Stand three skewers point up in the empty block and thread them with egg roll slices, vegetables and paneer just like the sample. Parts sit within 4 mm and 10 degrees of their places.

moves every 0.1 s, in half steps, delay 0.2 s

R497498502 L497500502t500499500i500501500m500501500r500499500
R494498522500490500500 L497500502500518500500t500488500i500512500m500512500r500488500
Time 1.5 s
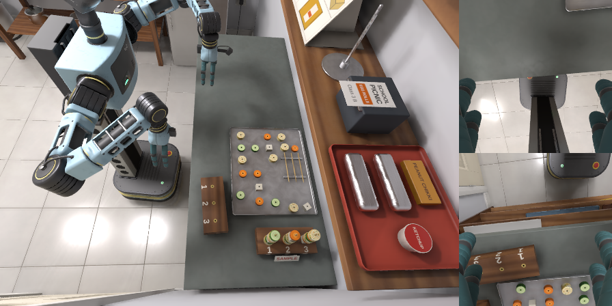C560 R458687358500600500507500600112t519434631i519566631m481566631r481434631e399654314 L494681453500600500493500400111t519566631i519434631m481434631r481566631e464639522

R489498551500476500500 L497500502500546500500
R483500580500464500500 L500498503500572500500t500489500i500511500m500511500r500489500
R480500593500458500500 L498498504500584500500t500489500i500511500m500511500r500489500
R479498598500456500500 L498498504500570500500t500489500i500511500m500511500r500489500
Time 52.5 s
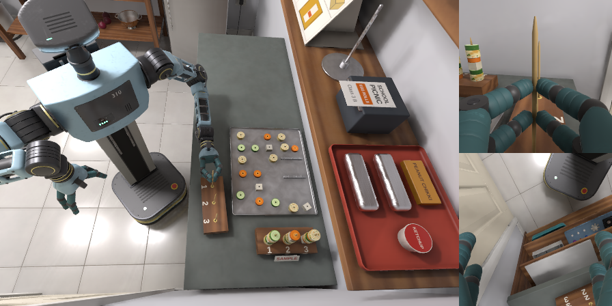C560 R401686316500600500541500591112t519434631i519566631m481566631r481434631e327639298 L502724346518500402402500482001t519507631i519490630m481490631r481507631e476709474

L498508501
L500510503t500496499i500507497m500507497r500493497
L500512503
L500514503
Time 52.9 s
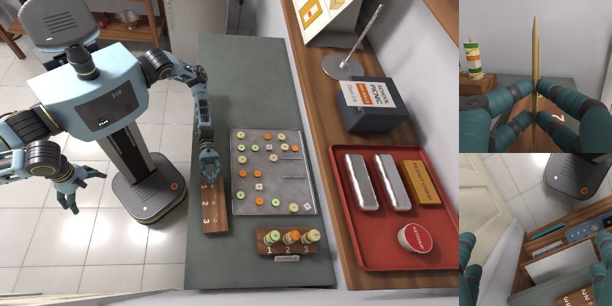C560 R401686316500600500541500591112t519434631i519566631m481566631r481434631e327639298 L502726346518500402402500482001t519507631i519490630m481490631r481507631e476710473

L500514503
L498512501
L498512501
L498512501
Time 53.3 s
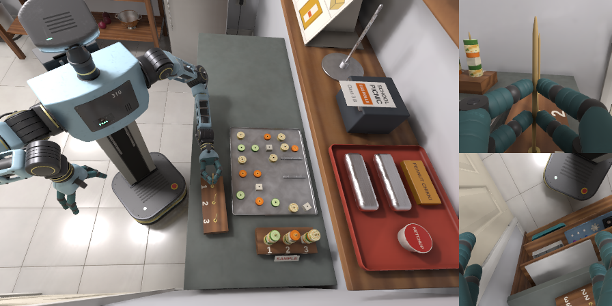C560 R401686316500600500541500591112t519434631i519566631m481566631r481434631e327639298 L502728346518500402402500482001t519508631i519491630m481491631r481507631e477709473

L500512503
L498510501
L498506501
hold
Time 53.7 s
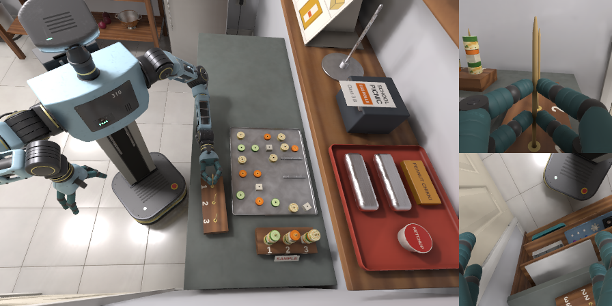C560 R401686316500600500541500591112t519434631i519566631m481566631r481434631e327639298 L502730346518500402402500482001t519508631i519491630m481491631r481507631e478709472

hold
hold
L498498504t500497499i500504499m500504499r500496499
L497494510t500499500i500501500m500501500r500499500
L495470529501498502500t500502500i500498500m500498500r500502500
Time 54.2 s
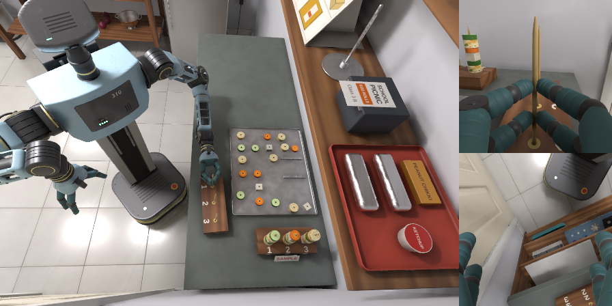C560 R401686316500600500541500591112t519434631i519566631m481566631r481434631e327639298 L502731346518500402402500482001t519508631i519491630m481491631r481507631e478709472

L491442552502496503500t500504500i500496500m500496500r500504500
L494418572506488508500t500511500i500490500m500490500r500510500
L508410584508480511500t500521499i500479500m500479500r500521499
L547436582514470515500t500526499i500474500m500475500r500526499
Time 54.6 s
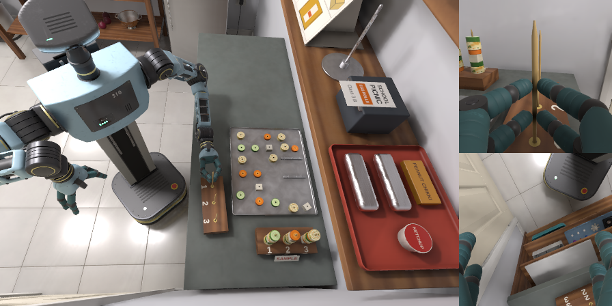C560 R401686315500600500541500591112t519434631i519566631m481566631r481434631e327639298 L502727350519501402402499481004t519509631i519489631m481489631r481509631e476707476

L585470576518466517500i500481500m500481500
L615500563520462520500r500513500e427546470
L627514555521460522500e456554448
L631520551521458522500e474560432
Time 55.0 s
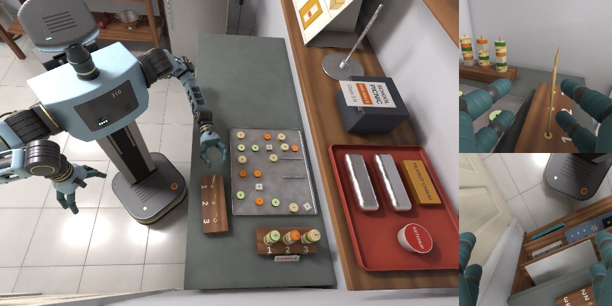C560 R401686316500600500541500591112t519434631i519566631m481566631r481434631e327639298 L507716363532510406406494467052t519535631i519466631m481467631r481532631e458708484

L630522549521456524500r500501500
L630522549521456524500
L630522549524454525500
L632522548524454525500
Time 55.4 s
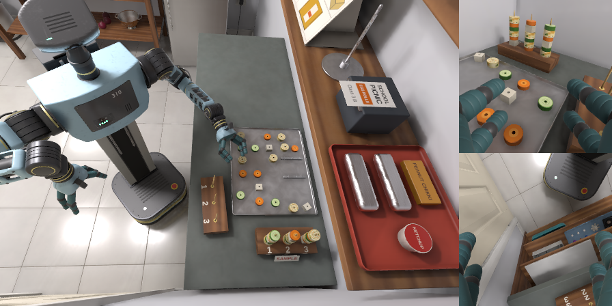C560 R401686316500600500541500591112t519434631i519566631m481566631r481434631e327639298 L529719372549526417416488447059t519538631i519462631m481463631r481538631e453717475

L632520548525454526500
L631520547524454525500
L631520547524454525500
L631520547523456523500e593482427
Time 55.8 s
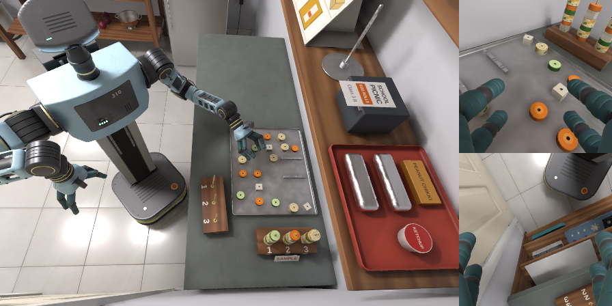C560 R401686316500600500541500591112t519434631i519566631m481566631r481434631e327639298 L552724380563544436434485426059t519538630i519462631m481462631r481538631e462722463

L631520544523458523500e603464440
L630520542523460523500e613440460
L631522544521460522500e619418475
L629528548520462520500e613406474
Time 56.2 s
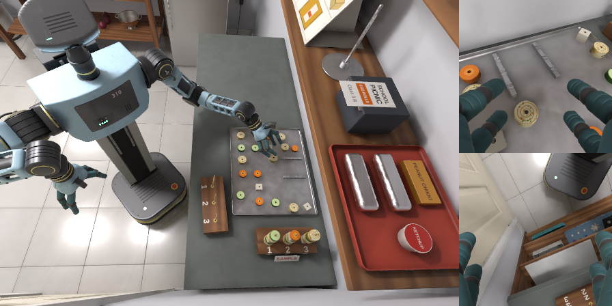C560 R401686316500600500541500591112t519434631i519566631m481566631r481434631e327639298 L574728388568561459456488411059t519538630i519462631m481462631r481538631e477719452

L625536553520464517500e601404461
L613542553515472514500e582412453
L592544548512478509500e563426447
L559528535e538450461
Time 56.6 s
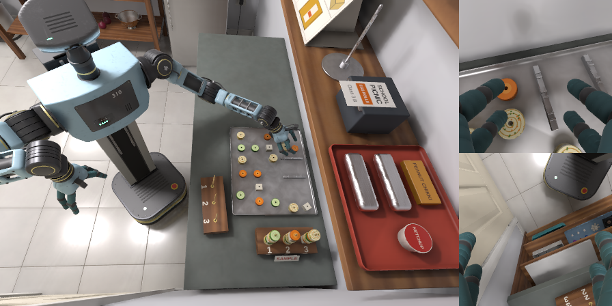C560 R401686316500600500541500591112t519434631i519566631m481566631r481434631e327639298 L596734395566573481477495403059t519538630i519462631m481462631r481538631e496705447

L527514519504494502500
hold
hold
hold
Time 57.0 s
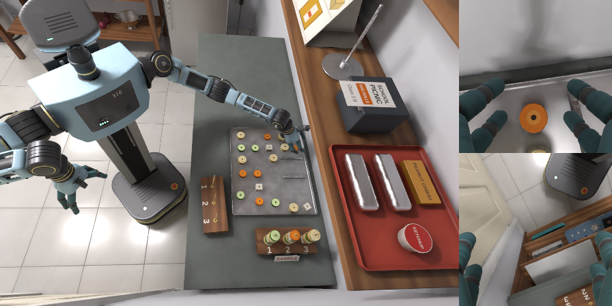C560 R401686316500600500541500591112t519434631i519566631m481566631r481434631e327639298 L608740402564577491487500401059t519538630i519462631m481462631r481538631e504696440

hold
L497524500t500488501i500512500m500512500r500488500e502498496
L497546500e504496495
L497544502t500488500i500512500m500512500r500488500
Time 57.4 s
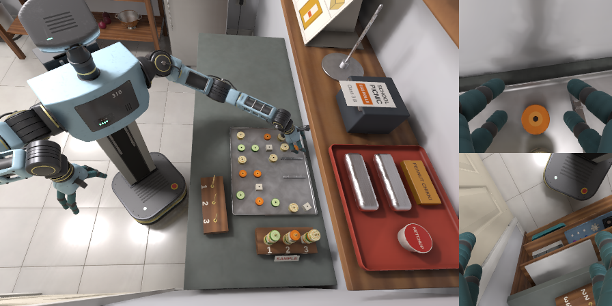C560 R401686316500600500541500591112t519434631i519566631m481566631r481434631e327639298 L608741402564577492487500401056t519536631i519464631m481464631r481537631e504695440

L497524502t500489500i500512500m500512500r500488500
Lt500496499i500505499m500506499r500494499
Lt500496500i500504500m500504500r500496500
Lt500498499i500503499m500505498r500495498
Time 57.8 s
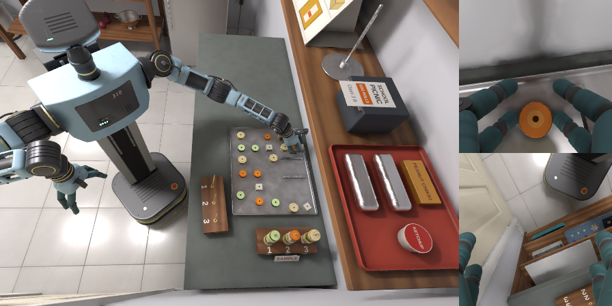C560 R401686316500600500541500591112t519434631i519566631m481566631r481434631e327639298 L608747402564577492487500401029t519522631i519477631m481476632r481524632e505695440

Lt500497499i500504499m500507498r500493498
hold
L498498501
Lr500494499
hold
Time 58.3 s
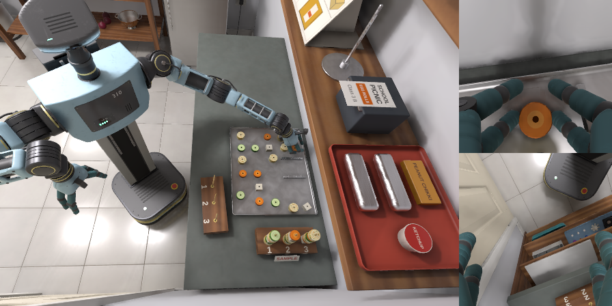C560 R401686316500600500541500591112t519434631i519566631m481566631r481434631e327639298 L608747402564577492487500401021t519519630i519481630m481477631r481524631e505695440

hold
L498466501e507486512
L494434499e511476527
L484400492499504498500
L466388481500506500500
L438394464500510500500
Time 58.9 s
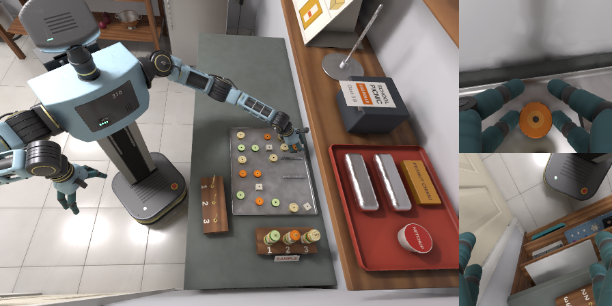C560 R401686316500600500541500591112t519434631i519566631m481566631r481434631e327639298 L608743402564577492487500401021t519519630i519482630m481477631r481524631e505693442

L413412448500510500500
L395432437500512500500
L387446430498512501500
L383456428500512503500e491508514
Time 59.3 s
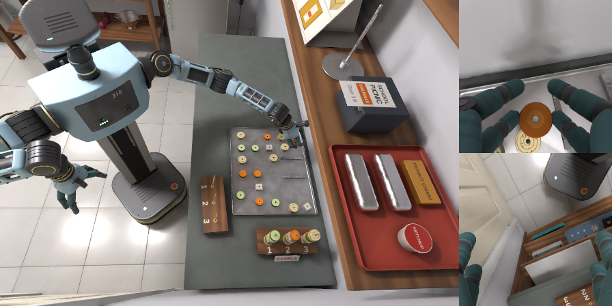C560 R401686316500600500541500591112t519434631i519566631m481566631r481434631e327639298 L600725396564576489483500402021t519519630i519482630m481477631r481524631e506690451

L380462428500512503500
L379464426500514503500
L379466426500514500500
L380466425500514500500
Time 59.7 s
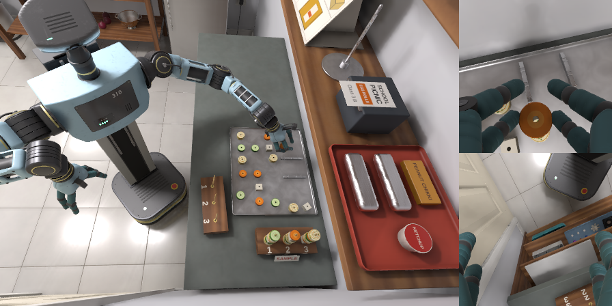C560 R401686316500600500541500591112t519434631i519566631m481566631r481434631e327639298 L581717384563576485476500403021t519519630i519482630m481477631r481524631e504690455

L380466425498514501500
L380466425498514501500e501522452
L380468425498514501500e505514446
L378468425500514500500e513494445
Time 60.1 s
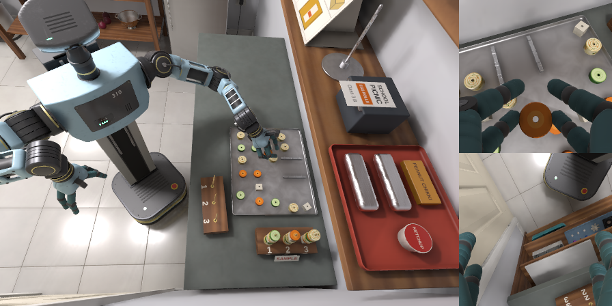C560 R401686316500600500541500591112t519434631i519566631m481566631r481434631e327639298 L561712372562576480468500405021t519519630i519482630m481477631r481524631e504692452

L378470425501514502500e522474446
L378474425501514502500e524464439
L378478425500514503500e522460430
L378482425498512501500e519456423
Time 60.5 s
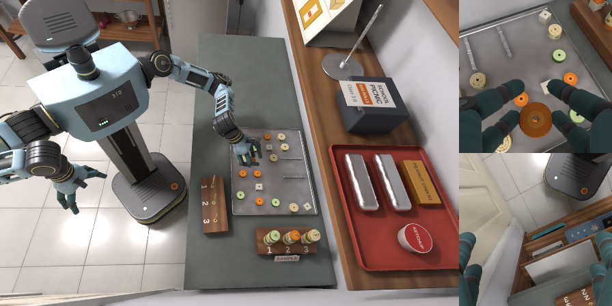C560 R401686316500600500541500591112t519434631i519566631m481566631r481434631e327639298 L541707359560576475461501408021t519519630i519482630m481477631r481524631e506692444

L378484425498512501500e514456416
L378488425498512501500e508452408
L379490426498512501500e502450406
L386494433500510500500e496450408
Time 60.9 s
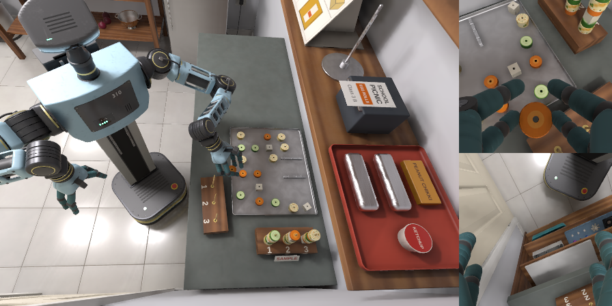C560 R401686316500600500541500591112t519434631i519566631m481566631r481434631e327639298 L521704346558576471455500411021t519519630i519482630m481477631r481524631e509685432

L401496442500508500500e489448413
L434496462
L467496483500504503500
hold
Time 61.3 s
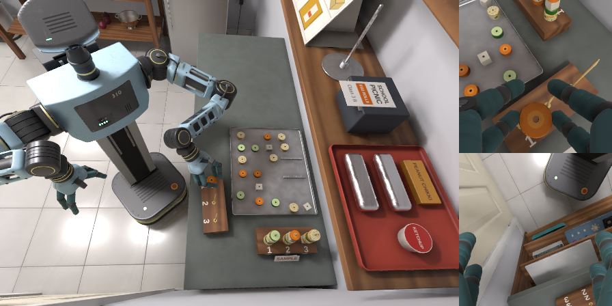C560 R401686315500600500541500591112t519434631i519566631m481566631r481434631e327639298 L502703334556576468450501414021t519519630i519482630m481477631r481524631e509677416

hold
hold
hold
L498500501
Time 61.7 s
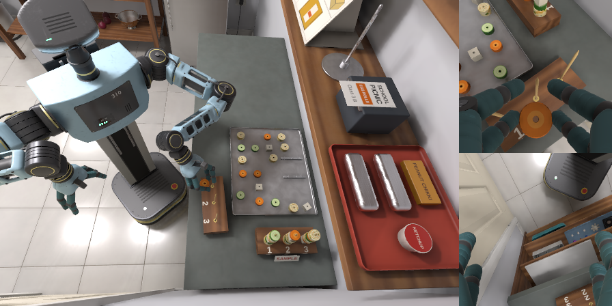C560 R401686315500600500541500591112t519434631i519566631m481566631r481434631e327639298 L498702331555577467448500414021t519519630i519482630m481477631r481524631e508675412

hold
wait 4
L506498498
L534498479e504476499
L564498459e504468495
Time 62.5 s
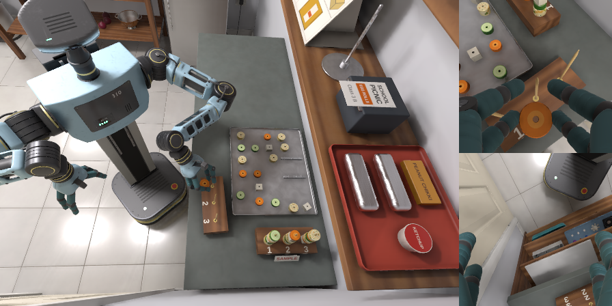C560 R401686315500600500541500591112t519434631i519566631m481566631r481434631e327639298 L498703331555577467448500414021t519519630i519482630m481477631r481524631e508675412

L569498455
L553500467
L528506484
L509512496
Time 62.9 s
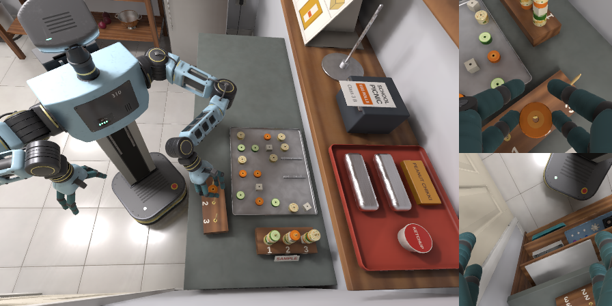C560 R401686315500600500541500591112t519434631i519566631m481566631r481434631e327639298 L507703325555577467448500414021t519519630i519482630m481477631r481524631e509671412

L501524502
L498536504
L495562506
L493586510
